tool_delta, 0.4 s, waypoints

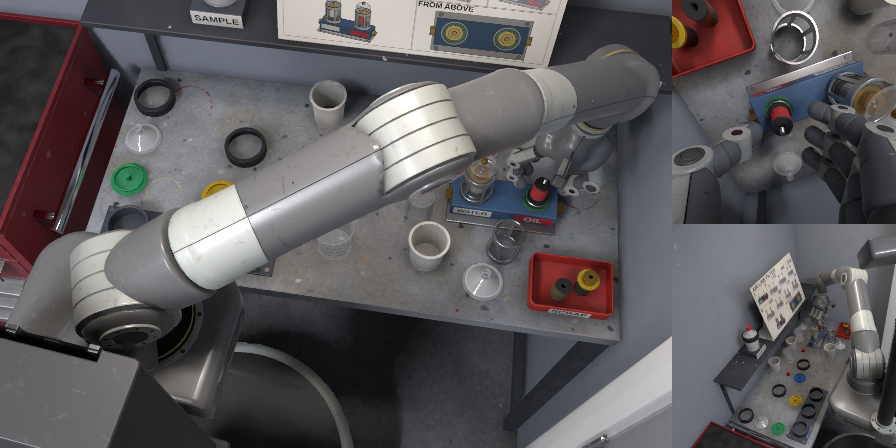R 347 1072 621, -8 99 6, -86 -10 49, 47, tips 0 -37 176, 30 34 178, 0 34 178, -30 34 178. Base. Camera 1199, -1 90 45, 100 1 0

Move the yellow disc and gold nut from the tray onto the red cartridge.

R513492479500497532501t500500500i500500500m500500500r500500500 B500500500
